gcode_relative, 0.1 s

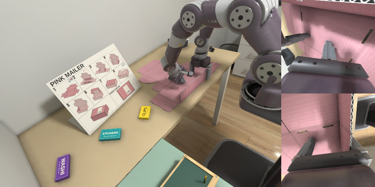R 417 -73 17, -4 0 -100, -100 0 4, 93. L 465 35 16, 1 -56 -83, -1 83 -56, 0. Base. Camera 12 692 605, 62 -46 -64, -68 -72 -15

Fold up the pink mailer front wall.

T1 G91 G1 X0.2 Y-0.1 Z-1.2 A0.0 B0.0 C0.0 S94.0
T2 G91 G1 X-1.9 Y11.6 Z7.1 A1.0 B-0.3 C0.5 S0.0
